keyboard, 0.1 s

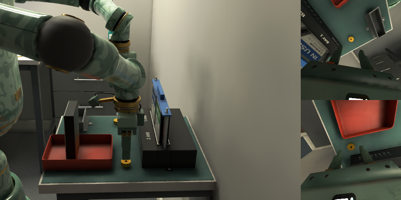R -44 478 782, 0 100 0, -10 0 99, 52. L -85 391 1032, 0 100 1, -77 -1 64, 50. Base. Camera 1356, 2 39 92, 100 -5 0

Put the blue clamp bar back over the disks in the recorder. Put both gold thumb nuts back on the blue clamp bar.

L> f22
